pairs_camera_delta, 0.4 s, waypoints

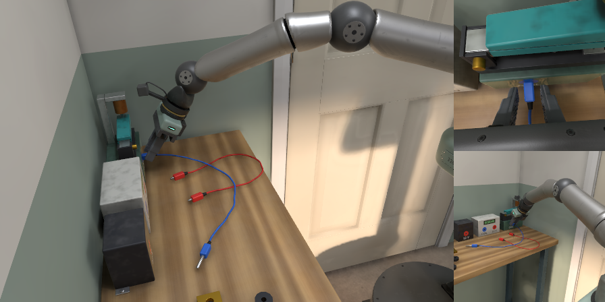R -197 3 914, -51 79 34, -25 -51 82, 30. Camera 1351, -5 -84 -54

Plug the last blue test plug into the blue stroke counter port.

position x=+8 y=-16 z=-10 rotation rx=+0.0 ry=-0.4 rz=-0.3
